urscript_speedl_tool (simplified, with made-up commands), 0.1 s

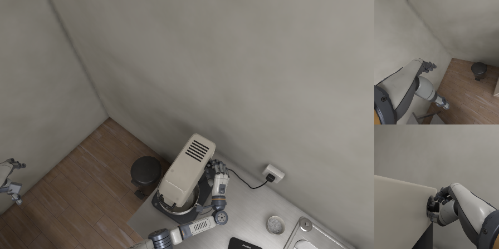R 112 1088 390, -32 38 87, 42 -76 49, 37, tips 15 21 124, 21 73 125, 4 74 125, -12 74 122, -27 77 109. L -525 788 227, 0 100 0, 26 0 -97, 96, tips 15 12 123, 21 -106 124, 4 -106 125, -13 -107 122, -28 -104 102. Camera 2289, 1 87 49, 100 -1 0

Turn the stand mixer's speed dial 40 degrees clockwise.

right: speedl(in_tool([0.000, 0.000, 0.000, 0.00, 0.00, 0.00]), a=5)
right: rq_move(202)
right: set_thumb([0.006, 0.038, -0.007])
right: set_index([0.000, -0.013, 0.001])
right: set_middle([0.000, 0.000, 0.000])
right: set_ring([0.000, -0.022, 0.000])
right: set_little([0.000, -0.022, 0.000])
left: speedl(in_tool([0.000, 0.000, 0.000, 0.00, 0.00, 0.00]), a=5)
left: rq_move(0)
left: set_thumb([0.000, 0.000, 0.000])
left: set_index([0.000, 0.000, 0.000])
left: set_middle([0.000, 0.000, 0.000])
left: set_ring([0.000, 0.000, 0.000])
left: set_little([0.000, 0.000, 0.000])
